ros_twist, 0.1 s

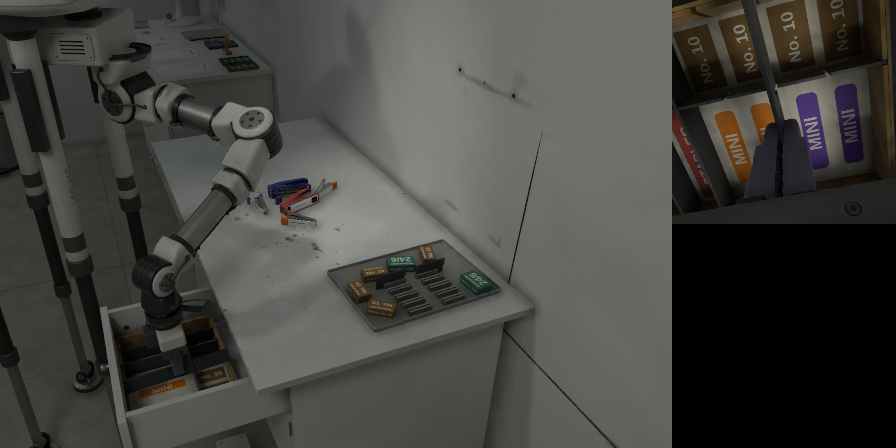R 441 -436 71, 4 2 -100, 48 -88 0, 2. Base. Camera 843 -1331 942, -8 86 -50, 100 9 0

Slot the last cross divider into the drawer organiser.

twist: {linear: {x: -0.017, y: -0.004, z: -0.013}, angular: {x: 0.00, y: 0.00, z: 0.00}}
gripper: {position: 0.000}
cmd_vel: {linear: {x: 0.000, y: 0.000}, angular: {z: 0.00}}
